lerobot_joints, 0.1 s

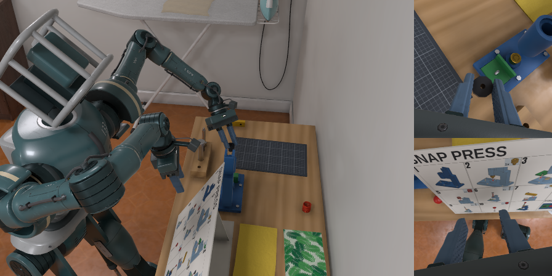R joints 123 4 -97 110 -76 70 -100, 325 92 306, 23 15 -96, 42 -91 -4, 45. L joints 52 111 -88 101 -31 35 -83, 327 520 126, 54 -36 -77, -55 -84 1, 26. Torso joints 387. Base. Camera 743 -738 1173, -30 73 -61, 92 38 1
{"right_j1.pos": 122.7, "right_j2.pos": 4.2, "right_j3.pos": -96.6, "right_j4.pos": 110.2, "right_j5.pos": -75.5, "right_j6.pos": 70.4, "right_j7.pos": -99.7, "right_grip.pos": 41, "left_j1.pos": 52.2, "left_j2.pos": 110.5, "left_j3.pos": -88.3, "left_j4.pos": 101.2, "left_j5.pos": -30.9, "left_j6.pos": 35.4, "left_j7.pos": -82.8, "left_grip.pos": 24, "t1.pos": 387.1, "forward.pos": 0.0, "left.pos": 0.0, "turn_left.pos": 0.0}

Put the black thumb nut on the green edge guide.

{"right_j1.pos": 122.7, "right_j2.pos": 4.2, "right_j3.pos": -96.6, "right_j4.pos": 110.2, "right_j5.pos": -75.5, "right_j6.pos": 70.4, "right_j7.pos": -99.7, "right_grip.pos": 41, "left_j1.pos": 52.7, "left_j2.pos": 104.9, "left_j3.pos": -86.9, "left_j4.pos": 97.5, "left_j5.pos": -33.4, "left_j6.pos": 43.5, "left_j7.pos": -89.6, "left_grip.pos": 0, "t1.pos": 387.1, "forward.pos": 0.1, "left.pos": -0.1, "turn_left.pos": 0.0}
